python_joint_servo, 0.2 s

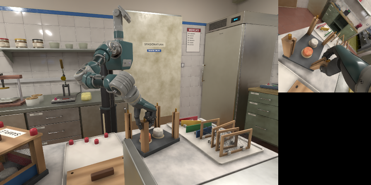R joints 18 58 -3 64 92 -85 -81, 473 -479 143, 0 1 -100, 50 87 1, 25, tips 14 27 124, 23 67 125, 6 67 125, -10 43 56, -22 42 51. Torso joints 892. Base. Camera 717 -1018 406, -43 88 -19, 90 44 -2
arm.servo_j([0.320, 1.005, -0.057, 1.125, 1.603, -1.485, -1.409])
arm.gripper.move(0.025)
arm.move_thumb(0.014, 0.027, 0.124)
arm.move_index(0.023, 0.067, 0.125)
arm.move_middle(0.006, 0.067, 0.125)
arm.move_ring(-0.010, 0.043, 0.056)
arm.move_little(-0.022, 0.042, 0.051)
torso.move(0.892)
base.move(0.000, 0.000, 0.000)

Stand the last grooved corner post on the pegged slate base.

arm.gripper.move(0.033)
arm.move_thumb(0.014, 0.021, 0.124)
arm.move_index(0.023, 0.072, 0.125)
arm.move_middle(0.006, 0.072, 0.125)
arm.move_ring(-0.010, 0.041, 0.060)
arm.move_little(-0.022, 0.041, 0.054)
